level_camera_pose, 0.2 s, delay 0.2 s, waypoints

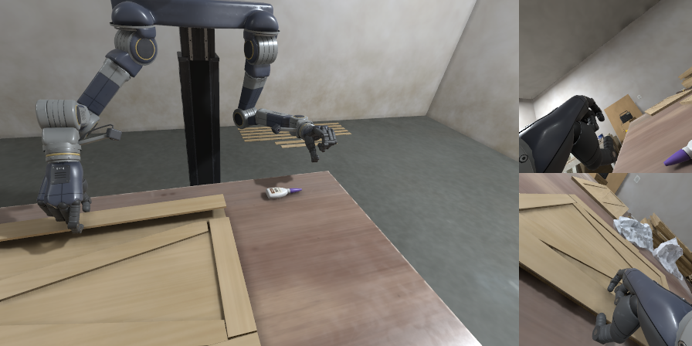R -364 453 435, 0 100 -1, 30 -1 -96, 27, tips 17 18 108, 16 76 108, 6 44 63, -10 43 57, -22 42 52. L 210 385 673, 18 45 -87, -13 89 44, 17, tips 17 -25 107, 17 -70 107, 6 -43 74, -10 -40 66, -21 -39 60. Camera 490, 4 56 83, 100 -7 0
R409613359500600499530499404027t500500500i500500500m500500500r500500500l500500500 L552596418518545413487589544017t500500500i500500500m500500500r500500500l500500500

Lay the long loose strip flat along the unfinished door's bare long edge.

R409616359499600499530499404013t500512496i502488496l500499501 L552596419518545413487589544017m499500500
